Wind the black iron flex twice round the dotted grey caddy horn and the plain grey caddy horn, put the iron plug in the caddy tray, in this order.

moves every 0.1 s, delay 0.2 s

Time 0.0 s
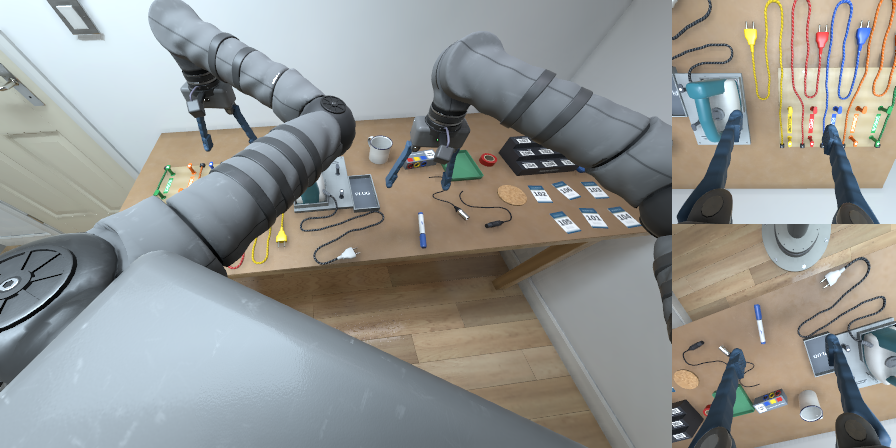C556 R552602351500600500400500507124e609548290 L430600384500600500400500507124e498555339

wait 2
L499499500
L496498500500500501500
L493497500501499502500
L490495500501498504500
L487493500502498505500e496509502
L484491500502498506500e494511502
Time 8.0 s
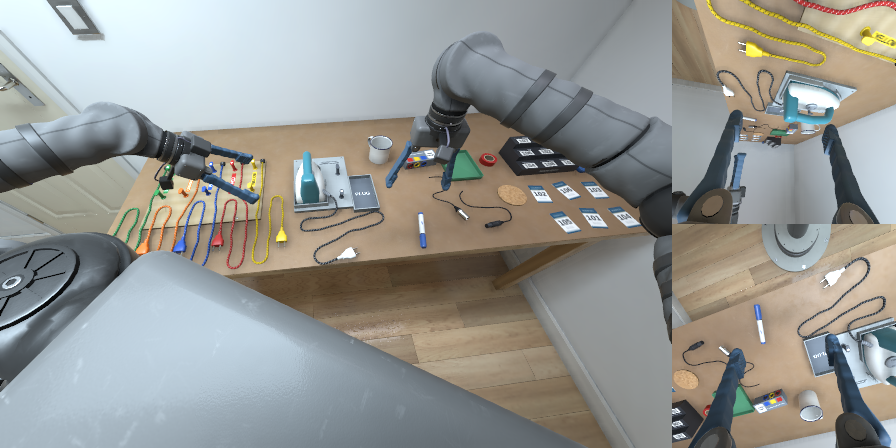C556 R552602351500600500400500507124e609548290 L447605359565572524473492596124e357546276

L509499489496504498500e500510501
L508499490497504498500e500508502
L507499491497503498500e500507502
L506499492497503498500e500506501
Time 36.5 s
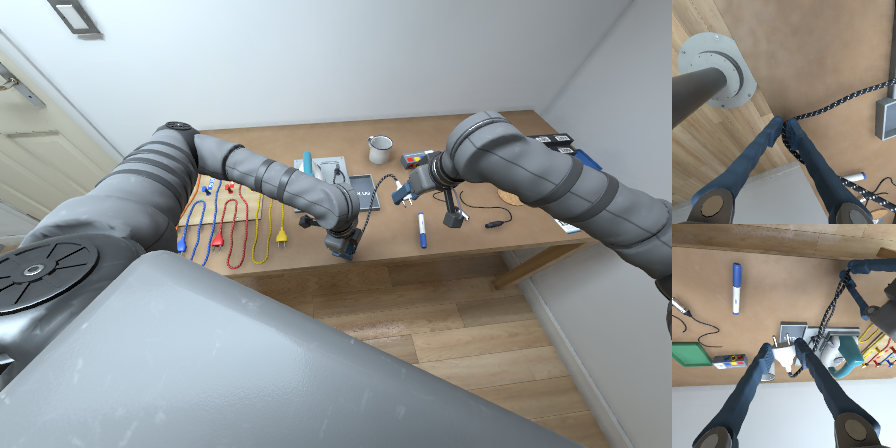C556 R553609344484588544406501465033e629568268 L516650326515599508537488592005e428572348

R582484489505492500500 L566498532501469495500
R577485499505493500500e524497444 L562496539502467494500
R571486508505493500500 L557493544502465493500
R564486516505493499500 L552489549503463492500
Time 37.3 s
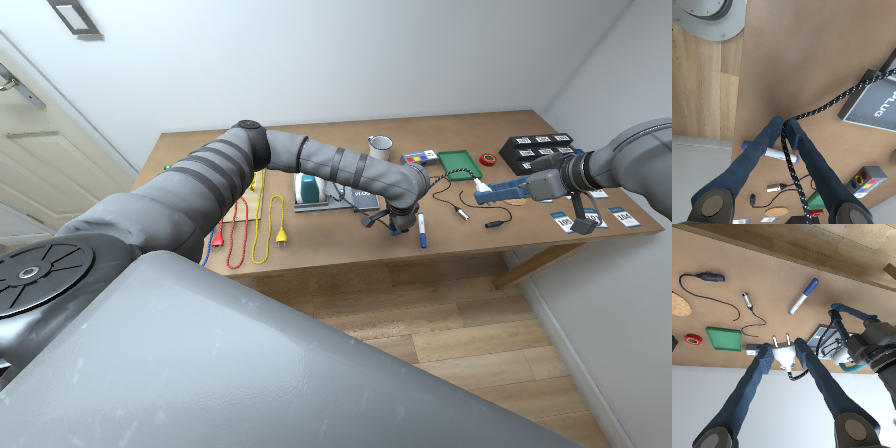C556 R597601345476583550414505450033e644567238 L551646350515597521467485593005e460571350

R529490546503497499500 L522487564508463492500
R521496551503498500500 L516492566508463492500
R515499554502498500500 L511495567508463492500
R506500558 L504497568509463492500
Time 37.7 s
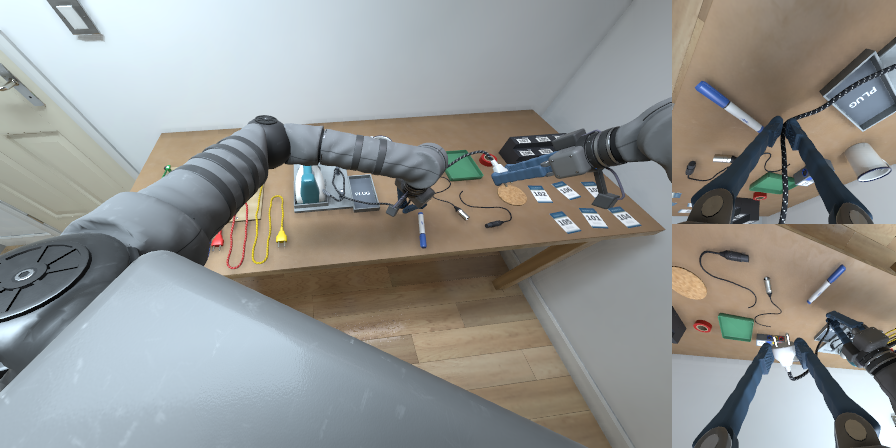C556 R607597359474582551416507447033e642567247 L559642370512594533432483571005e469569349

R499500560 L497498567509463493500
R491500562501500499500 L491499566510463494500
R485500563 L485500565510463494500
R479501561 L479500563511463494500
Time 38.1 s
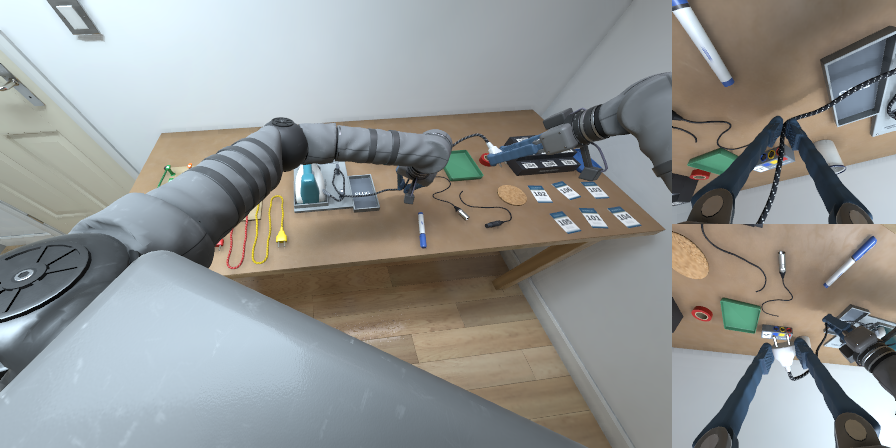C556 R609597377472581552417506445033e633566263 L560641390503590544409485537005e477569346

R473501559 L473501560512464494500
R467501555 L467501556512464493500
R462501551 L463501551512464492500
R457501547 L457501547512465490500
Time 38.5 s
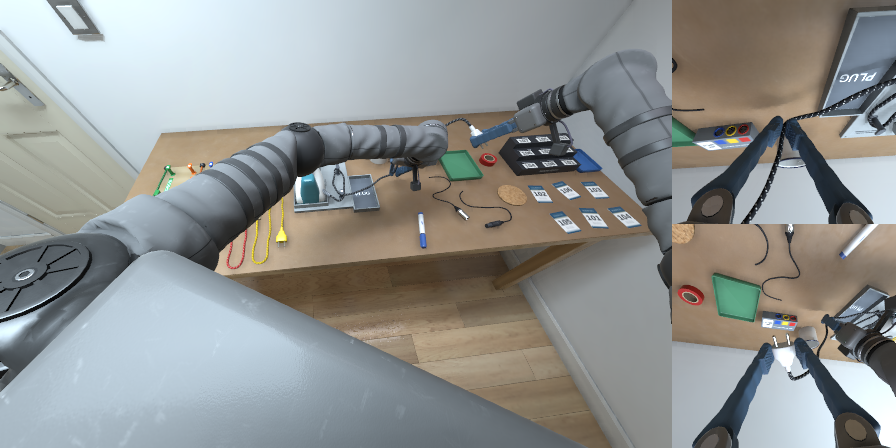C556 R602597396472581552417507445033e619563281 L553642409489585552401489497005e485570343

R452502542 L452501543512465489500e499500500
R445502535 L445502536511467487500
R438504527 L439503529510470486500
R434506517501501499500 L435505518508475486500
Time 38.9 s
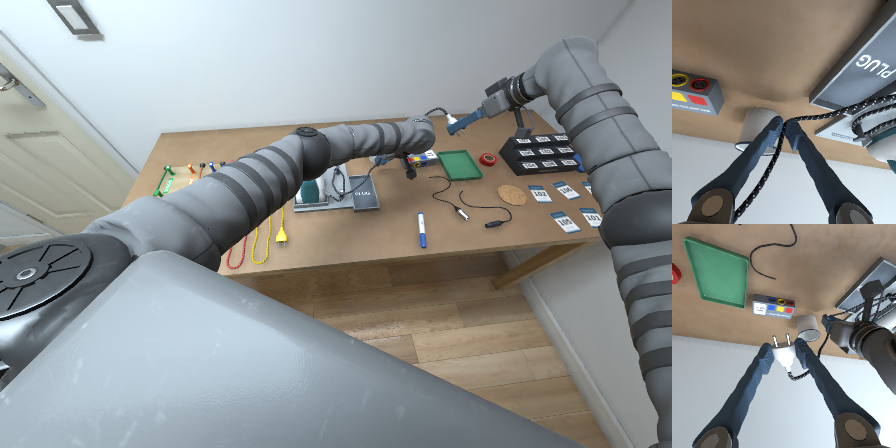C556 R588598409473581552417507445033e603559293 L539642423478580555408502460005e486571343

R433508509 L433508509507480487500
R436509504 L436508505504486491500e431503516
R439507503 L440508504e438500511
R446505502 L447506502501496498500
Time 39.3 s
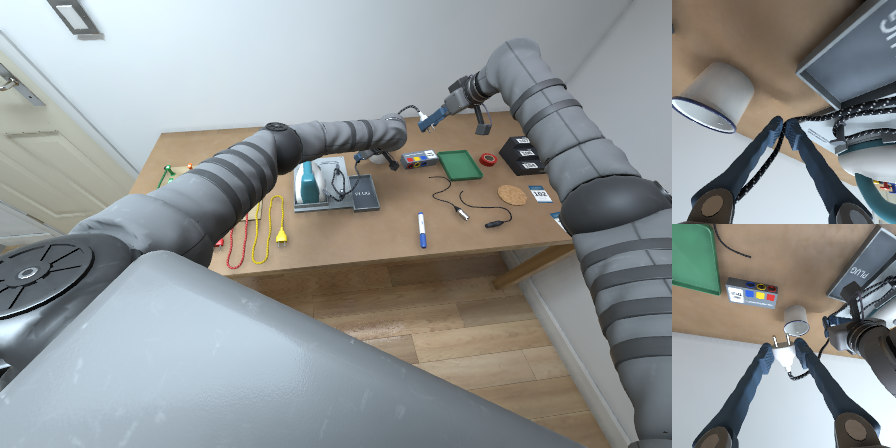C556 R568600414474581553416508446033e594560297 L519644428476579556422519440005e466572349

R453504499e484500506 L454504499500498499500
R460502493 L460503493
R466502486 L465501487
R473501478 L471501478499501501500
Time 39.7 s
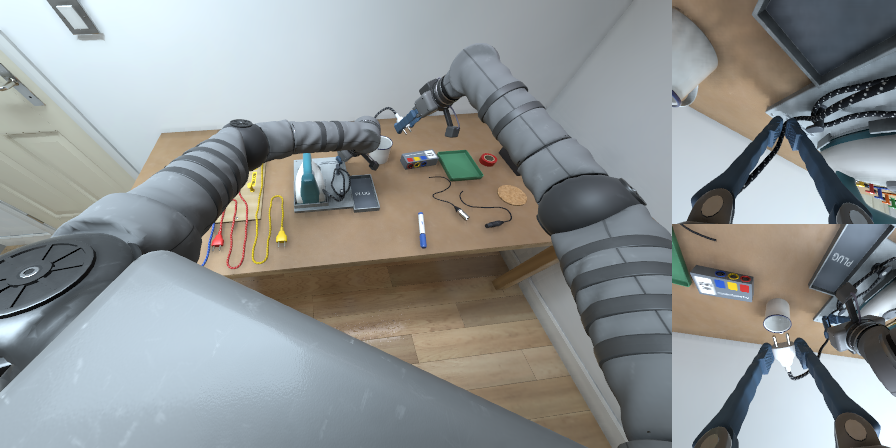C556 R552601414474581553416508446033e589561299 L504646428475579556425521438005e450572351

R480501472 L477500472
R487500467 L485501467499503503500
R494500464 L493501464498504504500
R501500463 L501502462497505505500e489498499
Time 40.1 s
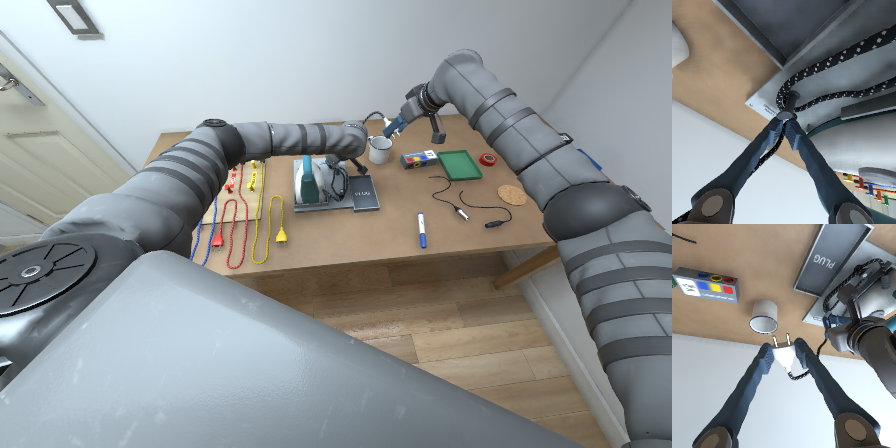C556 R544602406474581553416509446033e595564296 L496645421476579556424521439005e438572350

R507501462 L506502461497506505500e496498500
R511503463 L512504461497506504500
R514504466 L515504465497506504500
R511504476 L512504476498504503500
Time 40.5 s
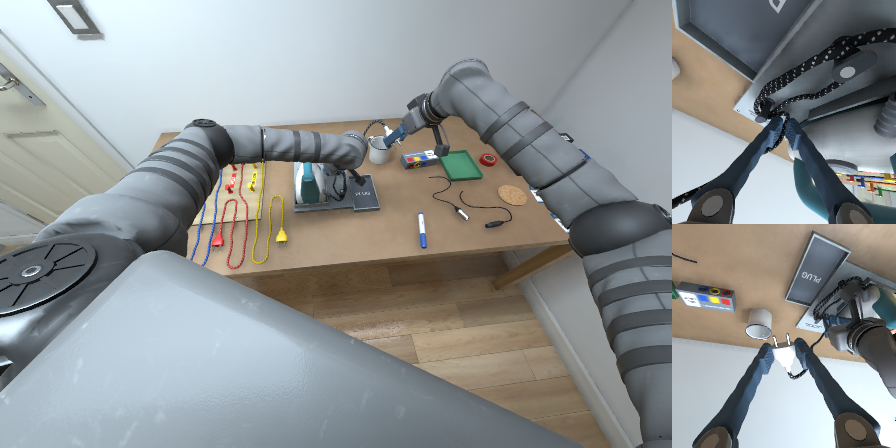C556 R545602395474581553416509446033e605567290 L496646409475579556419516443005e435571350

L507503485
R503501495
hold
hold
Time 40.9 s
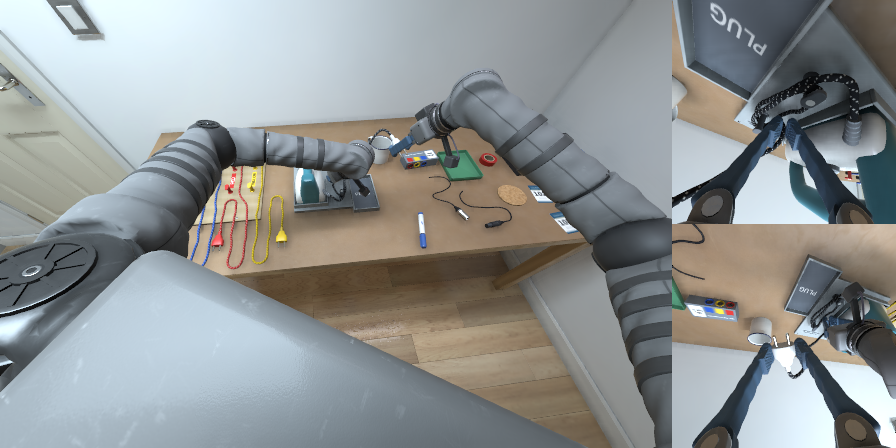C556 R548603389474581553416508446033e610568287 L499647404475579556417513446005e436572350

L501501498
R500499500
hold
hold
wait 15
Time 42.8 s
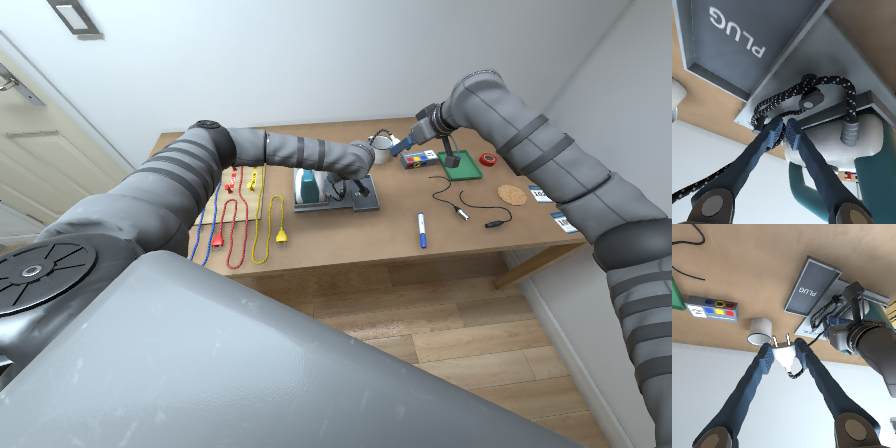C556 R548603389474581553416508446033e610568287 L499647403475579556417513446005e436572350

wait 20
L500500500500500500500
hold
hold
hold
L500500499500500500516
hold
hold
hold
hold
L503491495499502502500
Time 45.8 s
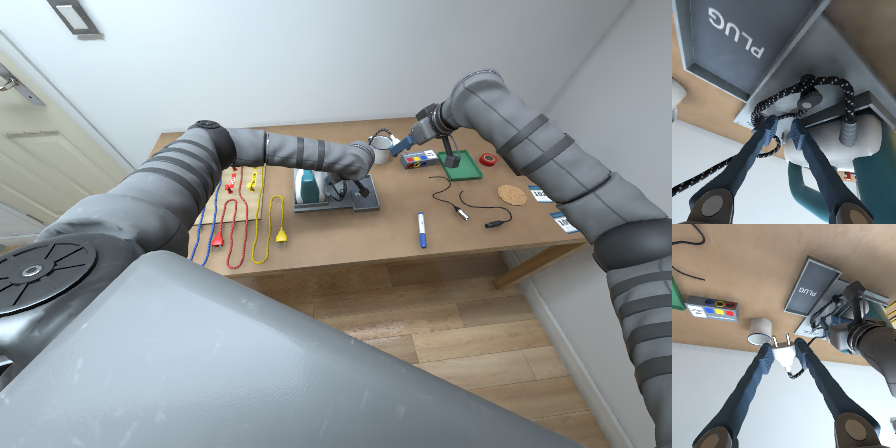C556 R548603389474581553416508446033e610568287 L499647403475579556417513446021e436572350

L507480487498505504500
L511468480496509506500
L511461477495512507500
L510456476491517507500
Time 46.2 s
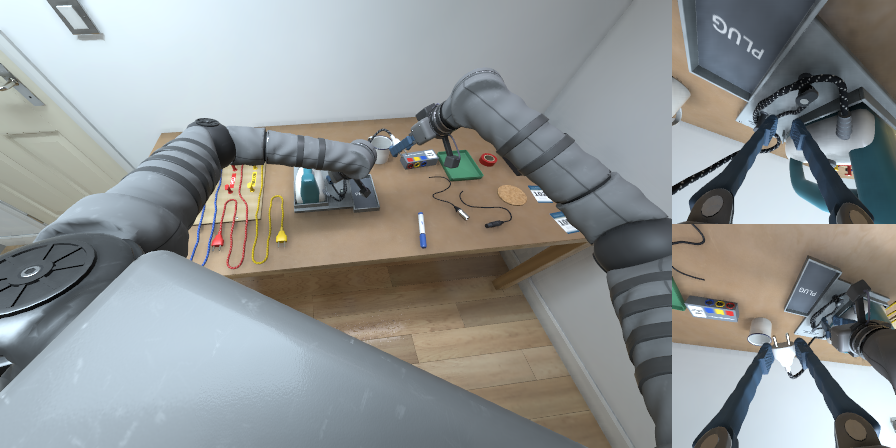C556 R548603389474581553416508446033e610568287 L500642400475579556414509449021e437570351

L508453475487523506500
R490491494498501500500 L503451473484529504500
R477480486495504500500 L497449472484534502500
R464469479493505500500 L485449473486537501500
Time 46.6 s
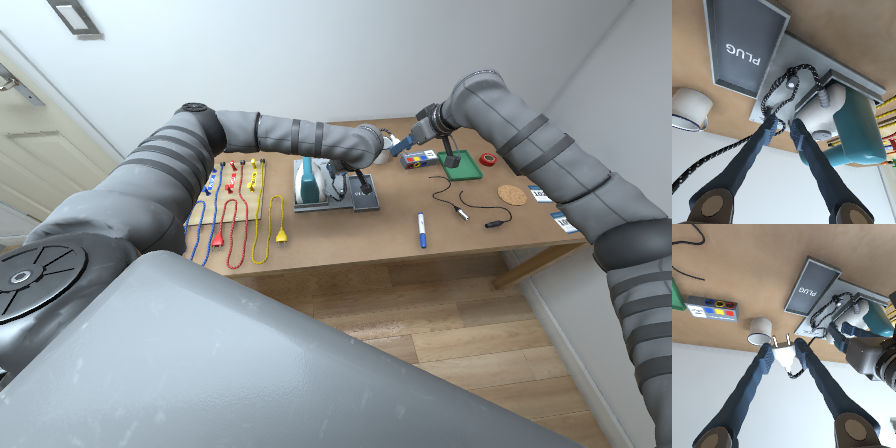C556 R548603389474581552416508446033e610568287 L503628392482584552405499469021e432562352

R457464475491507500500 L472450475489540500500
R454468472490507500500 L459452477492541499500
R451476468490507500500 L449456478496541498540
R448486465490507500500 L442462478498541496540
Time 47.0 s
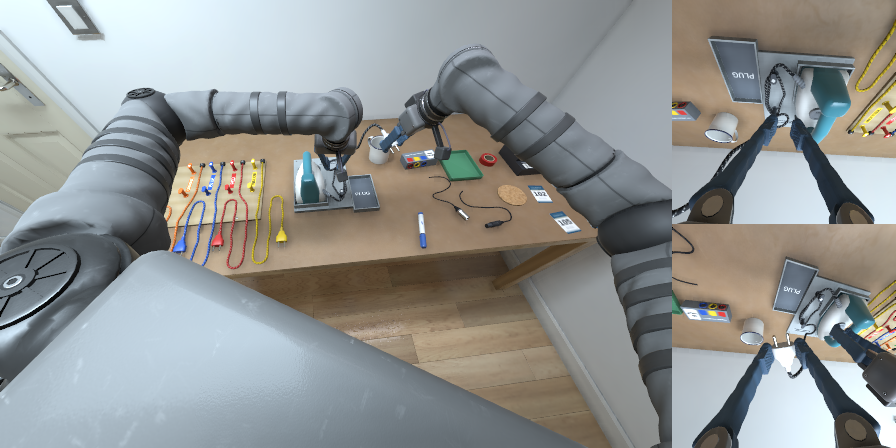C556 R536593382477585547413503451033e606558292 L497613384501590544401497510021e412555347

R447493462491507500500 L436470476499541496540
R447497460491507500500 L432477474500540495540
R447499457491508500500 L430483471500538495540
R453503452491508500500 L429486470501535495540
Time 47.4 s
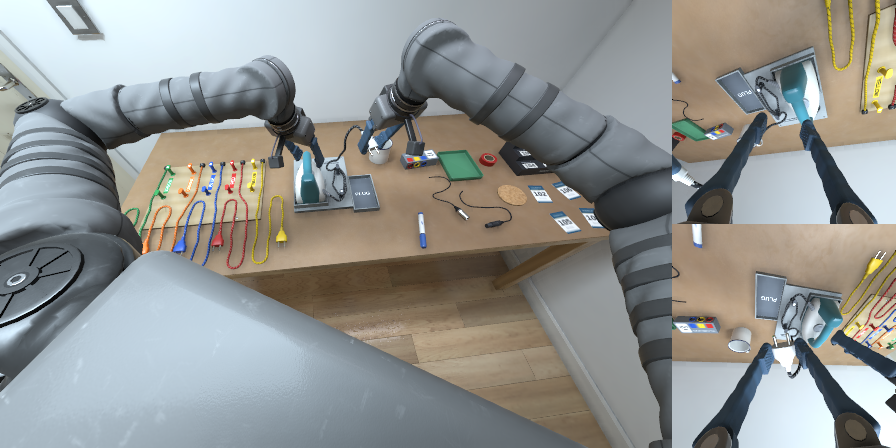C556 R519589370480589541409499458033e598550296 L478603377523590536414501552061e383552328

R459508446490509500500 L429489470501533494540
R470518443490508500500 L429490470502531493540
R479529442490508500500e492497503 L430490471503530492521e467481414
R487539444491508499500e497506502 L444492477503524493500
